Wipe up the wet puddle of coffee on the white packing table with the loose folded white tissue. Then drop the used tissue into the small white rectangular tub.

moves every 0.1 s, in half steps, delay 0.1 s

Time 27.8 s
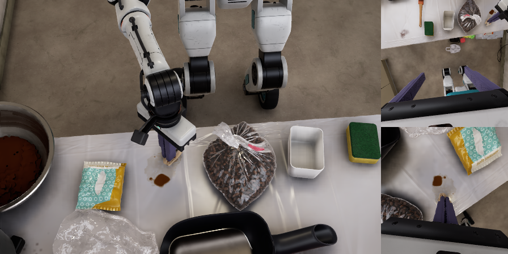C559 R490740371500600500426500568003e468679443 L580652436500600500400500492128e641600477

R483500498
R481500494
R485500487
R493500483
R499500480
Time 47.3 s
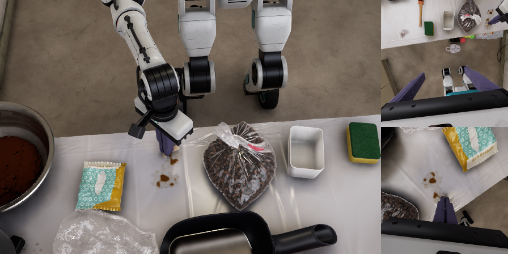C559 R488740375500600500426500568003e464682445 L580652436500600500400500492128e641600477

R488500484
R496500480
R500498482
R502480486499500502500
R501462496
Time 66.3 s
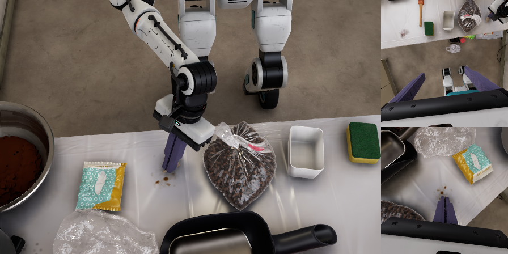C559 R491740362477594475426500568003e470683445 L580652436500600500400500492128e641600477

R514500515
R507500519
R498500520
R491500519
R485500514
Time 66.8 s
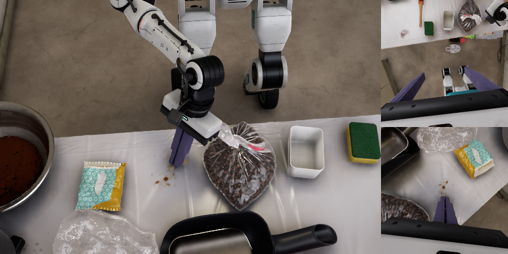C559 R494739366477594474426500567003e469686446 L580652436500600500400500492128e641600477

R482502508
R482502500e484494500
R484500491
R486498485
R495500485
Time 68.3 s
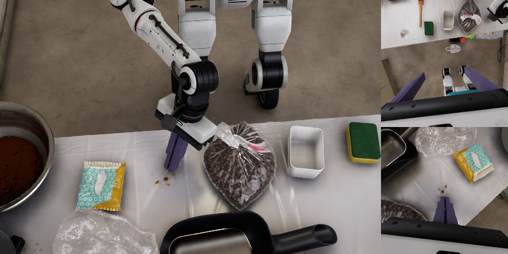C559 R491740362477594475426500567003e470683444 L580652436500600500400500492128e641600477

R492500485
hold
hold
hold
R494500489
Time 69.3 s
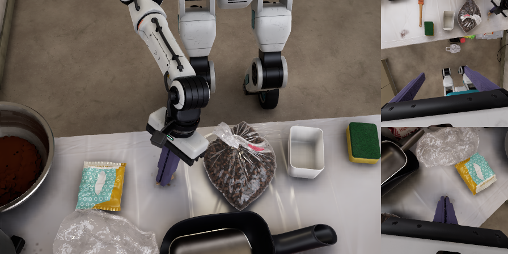C559 R487740354477594475426500567003e476676441 L580652436500600500400500492128e641600477

R504500493
R508500499
R512500505
R509500511
R502500513
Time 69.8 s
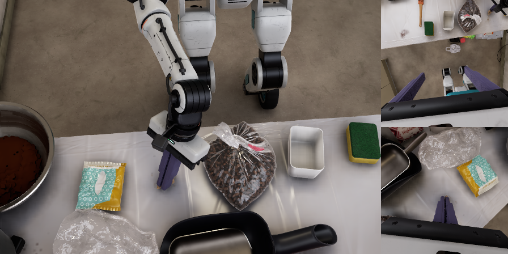C559 R488740352477594475426500567003e479675440 L580652436500600500400500492128e641600477

R498500514
R492500515
R485500511
R480502504
R481502497
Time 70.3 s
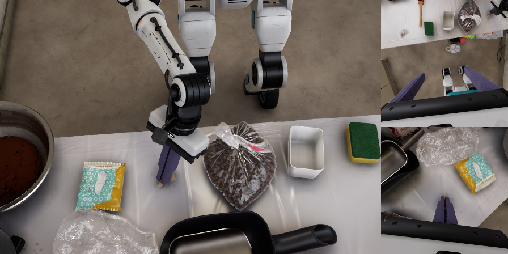C559 R486739355477594475426500567003e473679442 L580652436500600500400500492128e641600477

R484500488
R488500484
R496500480
R503498479
R510500482
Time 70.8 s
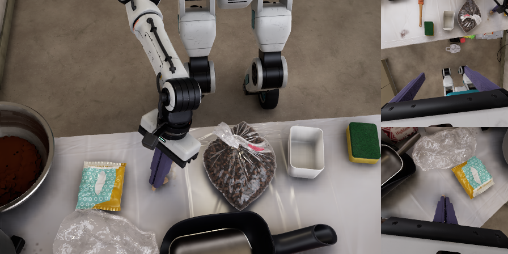C559 R483740352477594475426500568003e475676441 L580652436500600500400500492128e641600477

R515500486
R518500492
R521498497
R521500503
R518500510
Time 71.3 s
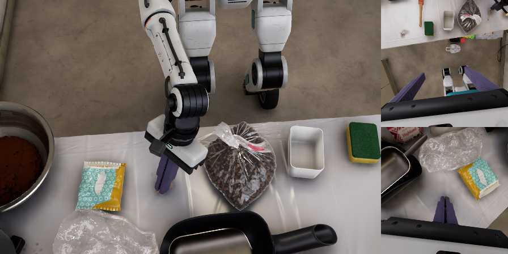C559 R487740349477594475426500567003e483671439 L580652436500600500400500492128e641600477

R512500516
R506500521
R498500520
R491502519
R485502517
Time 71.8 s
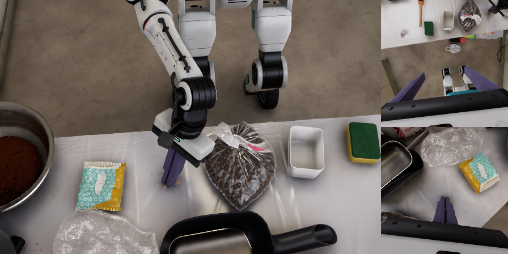C559 R490739354477594474426500567003e478676441 L580652436500600500400500492128e641600477

R482500511
R479500503
R480500496
R484500488
R490500481
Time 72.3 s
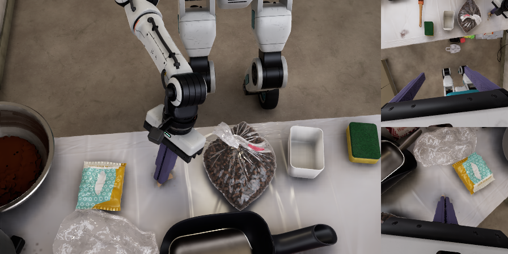C559 R485740356477594475426500568003e472679442 L580652436500600500400500492128e641600477

R499500480
R507500483
R511500488
R514498493
R514500499
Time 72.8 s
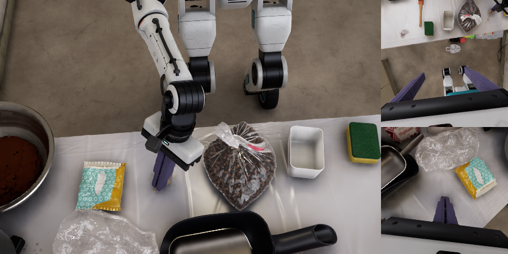C559 R485740351477594475426500568003e478674440 L580652436500600500400500492128e641600477

R513500503
R508500509
R504496511
R502478507
R500454503
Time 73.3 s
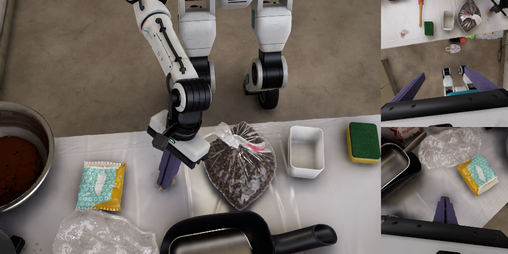C559 R488739352477594475426500567003e478676440 L580652436500600500400500492128e641600477

R499430502e484472491
R502422501
R503450503
R502484501
R500500500
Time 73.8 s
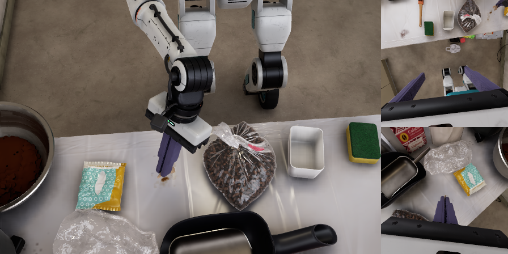C559 R488724353477594475426500567003e475670439 L580652436500600500400500492128e641600477

L500500500
hold
R503490505503500497500
R512464516508498488500
R520444528512496481500
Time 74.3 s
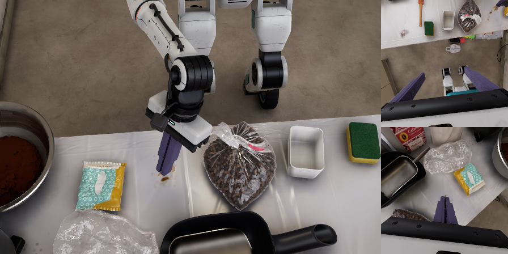C559 R488723354478594475426500567003e475670439 L580652436500600500400500492128e641600477

R527446539517494475500
R527460539520494475500
R522472533516496479500
R516482522511498488500
R506492511
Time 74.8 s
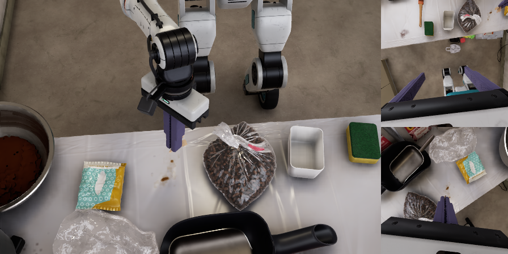C559 R495711362499599487424507565003e471666438 L580652436500600500400500492128e641600477

R503498503501500498500
hold
hold
hold
hold
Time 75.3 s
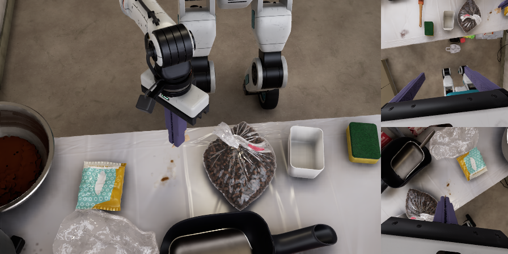C559 R495710364501599489424507564003e471666438 L580652436500600500400500492128e641600477

hold
hold
R490520494496500505500
R478540486492502512500
R469558481487504518500
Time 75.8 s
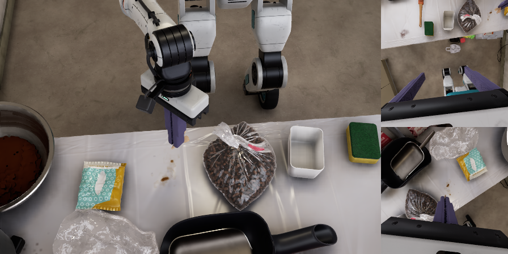C559 R495711363499599488424507564003e471667439 L580652436500600500400500492128e641600477

R465566477483506522500
R462572477485506524500
R466568478486504522500
R478560486490502515500
R490552494
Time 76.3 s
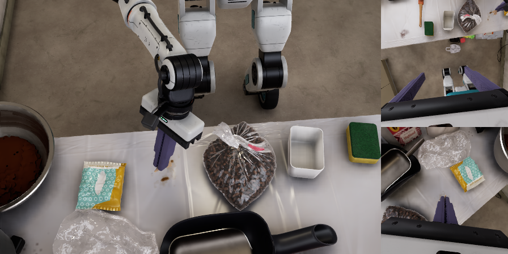C559 R485729358479595477426500567003e470676441 L580652436500600500400500492128e641600477

R497542497
R500534500
R504518495
R507506495
R508500499
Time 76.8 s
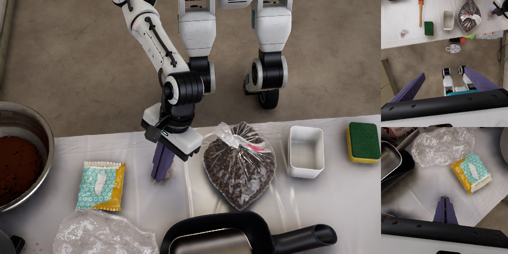C559 R484740356477594475426500568003e471680443 L580652436500600500400500492128e641600477

R508500507e493502502
R502500513e483504504
R497500513
R491500511
R486500507
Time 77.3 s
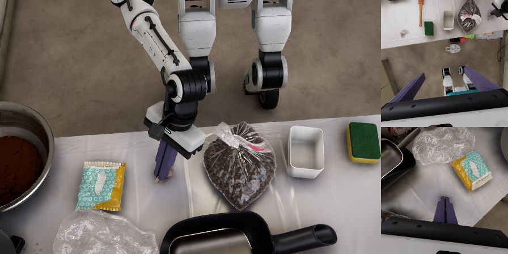C559 R485739358477594475426500568003e470680443 L580652436500600500400500492128e641600477

R483500501
R484500494
R489500488
R496500483
R502500483
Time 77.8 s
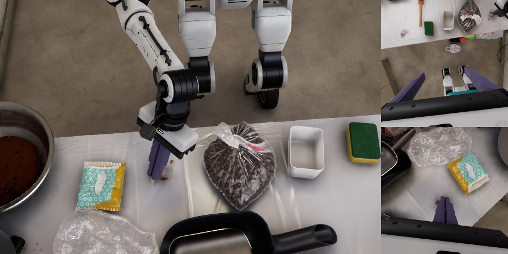C559 R481740358477594475426500568003e468680444 L580652436500600500400500492128e641600477

R508500485
R515498489
R518500495
R516500503
R511500509
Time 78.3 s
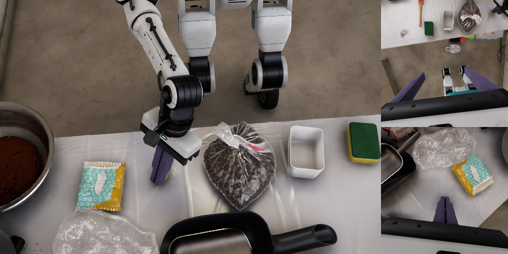C559 R484740354477594475426500568003e473677442 L580652436500600500400500492128e641600477

R505500512
R501500514
R495500512
R495500506
R505500497
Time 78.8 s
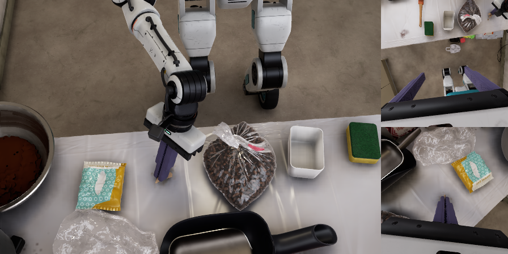C559 R485739357477594475426500568003e470680443 L580652436500600500400500492128e641600477

R516500488
R524500481
R524500481
R519500487
R514498493
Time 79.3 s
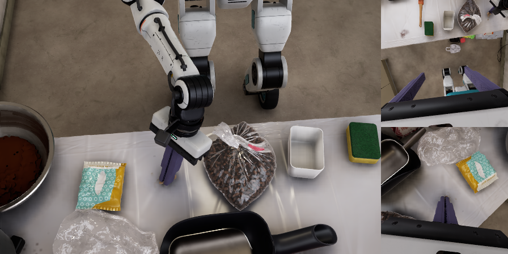C559 R489740354477594475426500568003e477677441 L580652436500600500400500492128e641600477

R509500502
R503500508
R495502512
R491500511
R488500508
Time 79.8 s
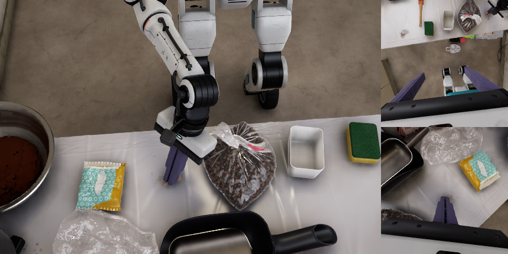C559 R491740355477594475426500568003e477677441 L580652436500600500400500492128e641600477

R487500502
R486500495
R486500488
R495500482
R500500482
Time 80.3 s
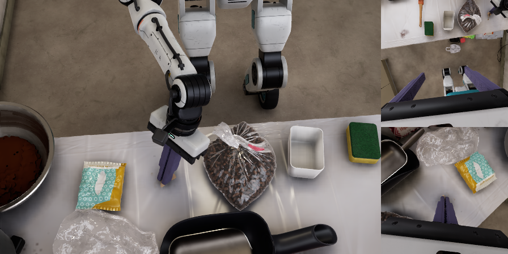C559 R487740355477594475426500568003e475677441 L580652436500600500400500492128e641600477

hold
hold
hold
hold
R508500494
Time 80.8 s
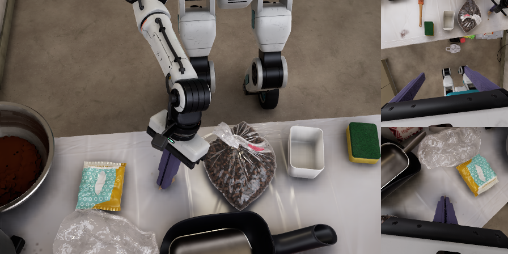C559 R487740352477594475426500568003e478675440 L580652436500600500400500492128e641600477

R514500491
R520498496
R519500503
R516500509
R508500515
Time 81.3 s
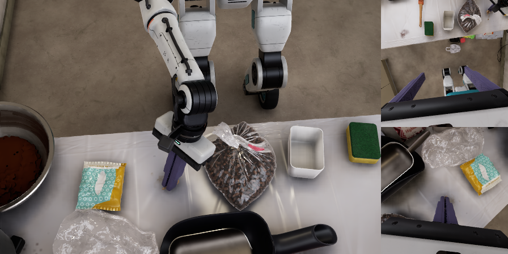C559 R491739352477594475426500568003e482673440 L580652436500600500400500492128e641600477

R500500516
R495500514
R491502511
R486502507
R486500501
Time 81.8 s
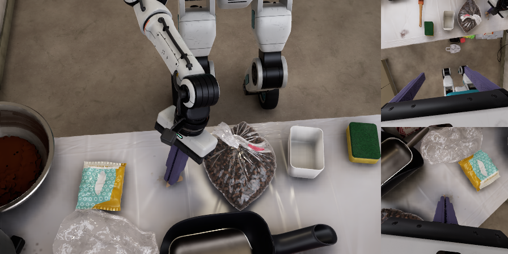C559 R491740355477594475426500568003e477678441 L580652436500600500400500492128e641600477

R491500498
R500500506
R508500518
R509500524
R510500525
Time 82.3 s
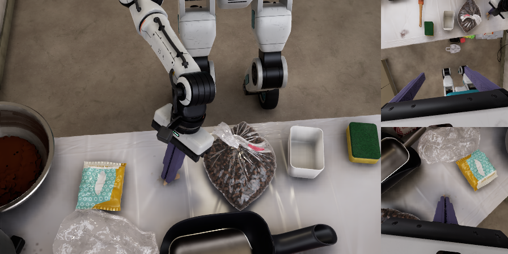C559 R490740357477594475426500568003e474680442 L580652436500600500400500492128e641600477

R512502526
R510500525e482510508
R509500526
R509500524
R506500521
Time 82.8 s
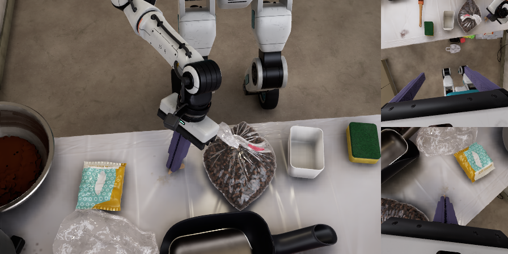C559 R493739364477594474426500568003e470684445 L580652436500600500400500492128e641600477

R501500514
R495500506
R492500501
R491500495
R491500489
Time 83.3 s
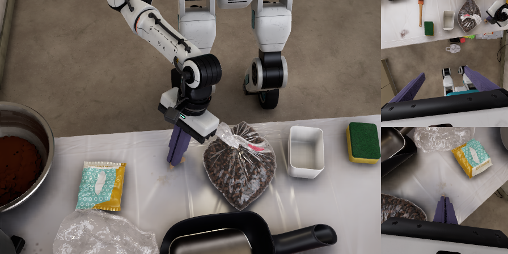C559 R492739367477594475426500568003e467686446 L580652436500600500400500492128e641600477

R496500486
R505500486
R511500488
R515500492
R515500498
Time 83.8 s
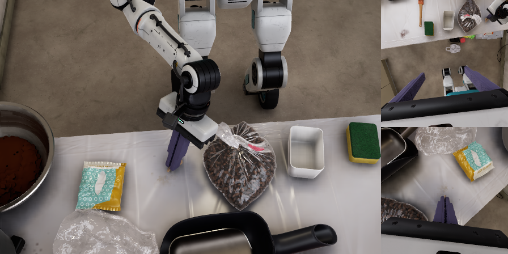C559 R492740364477594475426500568003e470684445 L580652436500600500400500492128e641600477

R514500505
R511500512
R505500515
R498500514
R492500512
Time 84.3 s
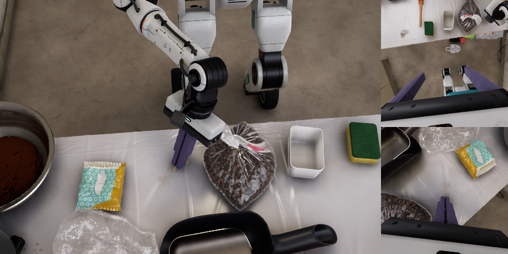C559 R496739365477594475426500568003e471685445 L580652436500600500400500492128e641600477

R489500506
R490496502
R494478500
R497454500
R498430499
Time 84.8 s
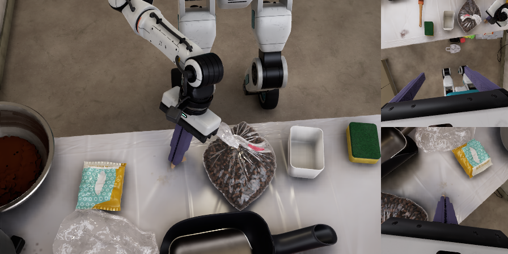C559 R493738367477594475426500568003e468685446 L580652436500600500400500492128e641600477

R500418497501500498500
R502422494507498492500
R504432493512496484500
R506444490517496478500
R508454488517496475500
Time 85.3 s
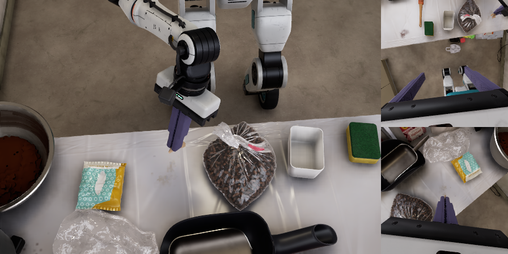C559 R494718366484596479425502566003e468676442 L580652436500600500400500492128e641600477

R508466491514496478500
R505478494509496484500
R504490495
hold
R500500500500500500500
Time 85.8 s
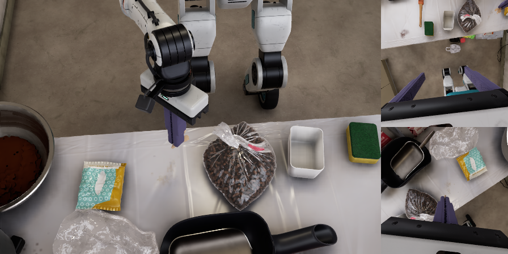C559 R495710364501599489424508564003e471666438 L580652436500600500400500492128e641600477

hold
hold
hold
hold
R524492503498498499500
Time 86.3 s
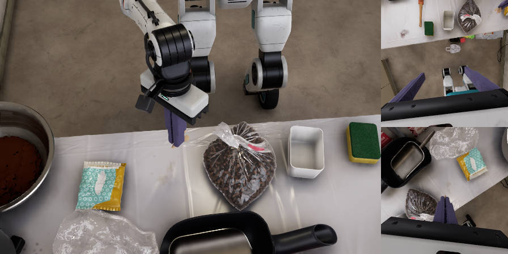C559 R495710364501599489424508564003e471666438 L580652436500600500400500492128e641600477

R553482504494494498500
R578472505491490495500e520500499
R594470508490490494500e524500500
R604474509488490492500
R608484510490490494500
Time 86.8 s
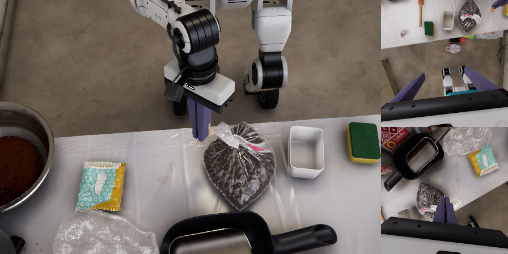C559 R511704365505598483421514559003e476666438 L580652436500600500400500492128e641600477

R608492510491490492500
R610494509490490494500
R610498511490490494500
R610498511491490495500
R608502510491492495500
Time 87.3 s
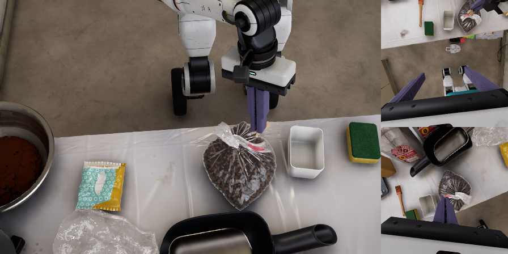C559 R541702367512596475416524550003e490667438 L580652436500600500400500492128e641600477

R605506507490492494500
R587526507492494493500
R564544506495496496500
R540558503
R520564502
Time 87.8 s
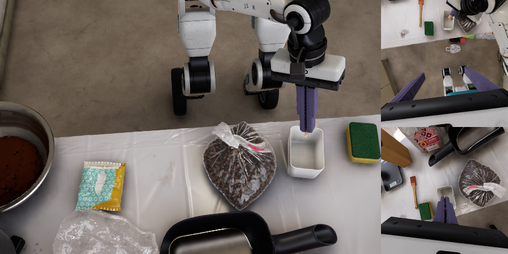C559 R566707369518594470415530543003e504667442 L580652436500600500400500492128e641600477

R507564501e496524505
R503560500e496522505
R500552500
R502542501
R497524500
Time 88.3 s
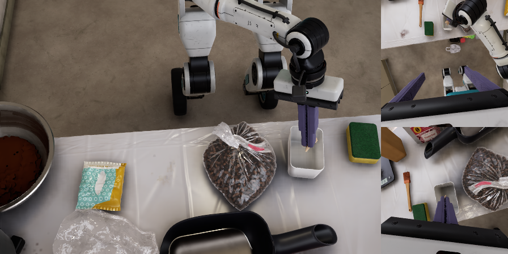C559 R569724370518593470415530542003e506673444 L580652436500600500400500492128e641600477

hold
R500500500
hold
hold
hold
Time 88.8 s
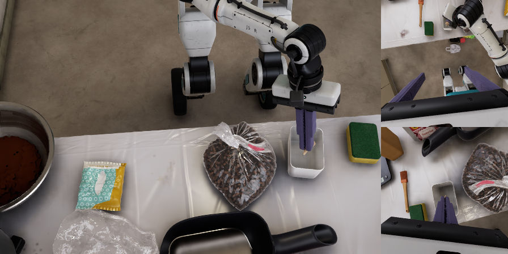C559 R569727370518593469415531542003e505675444 L580652436500600500400500492128e641600477

hold
R500500500500500500523
hold
hold
hold
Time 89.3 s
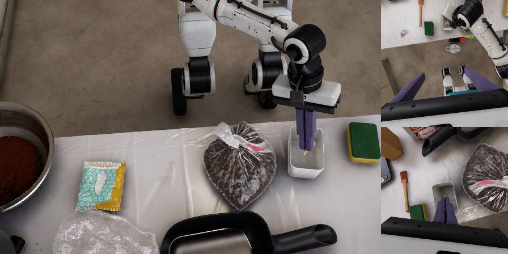C559 R569727370518593469415531542003e505675444 L580652436500600500400500492128e641600477

hold
hold
R500494500
R499476502
R497458503
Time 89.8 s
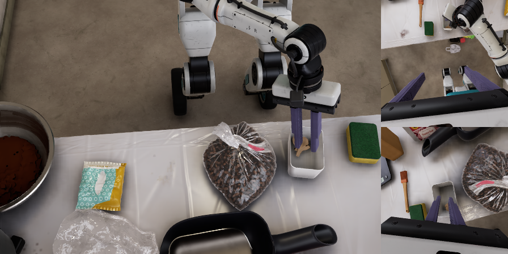C559 R569726370518593469415530542026e505675444 L580652436500600500400500492128e641600477

R498444506
R495434509500500500515
R492428512
R490426515502500501528
R490428515
